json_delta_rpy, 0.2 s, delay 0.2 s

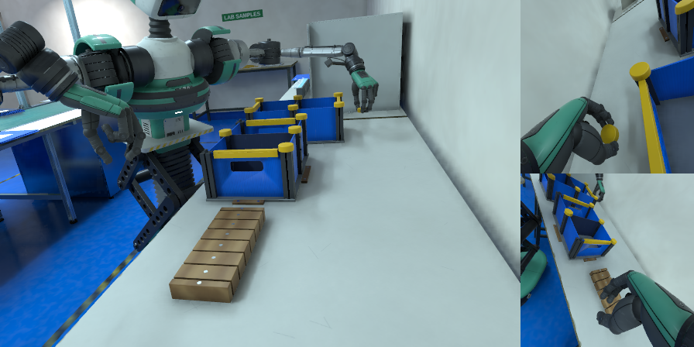R 446 -386 1008, -1 -1 -100, 38 92 -1, 21, tips 15 28 125, 24 64 126, 7 65 125, -10 40 66, -21 39 60. L 425 558 897, 0 -1 -100, -87 49 0, 28, tips 15 -23 124, 24 -64 125, 6 -67 125, -10 -40 60, -21 -40 54. Base. Camera 1079 -660 1184, -66 66 -35, 73 68 -10

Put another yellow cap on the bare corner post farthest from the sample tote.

{"right": {"grip": 0.23}, "left": {"position": {"x": 2.1, "y": -46.5, "z": 26.3}, "grip": 0.14}}
